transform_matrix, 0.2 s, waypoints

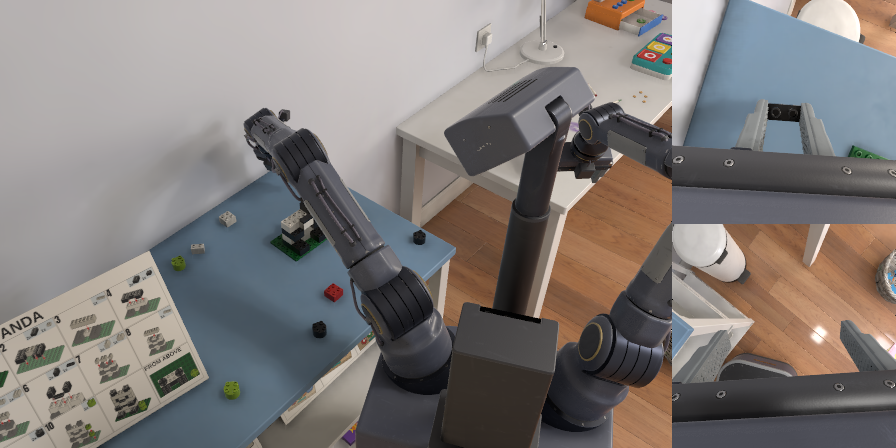R 509 -82 219, 36 13 -92, 33 -95 -1, 110. L 532 612 72, 40 -6 -91, -17 -98 -1, 30. Base. Camera -766 27 1193, 69 24 -68, 30 -95 -3
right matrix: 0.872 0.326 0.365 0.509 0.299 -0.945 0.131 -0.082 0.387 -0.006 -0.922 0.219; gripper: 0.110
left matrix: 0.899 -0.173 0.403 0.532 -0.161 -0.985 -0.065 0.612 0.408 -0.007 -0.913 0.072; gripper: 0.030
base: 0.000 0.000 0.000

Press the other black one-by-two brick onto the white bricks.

right matrix: 0.872 0.326 0.365 0.509 0.298 -0.945 0.132 -0.082 0.388 -0.006 -0.922 0.219
left matrix: 0.883 -0.258 0.391 0.472 -0.235 -0.966 -0.107 0.606 0.406 0.003 -0.914 0.090; gripper: 0.000
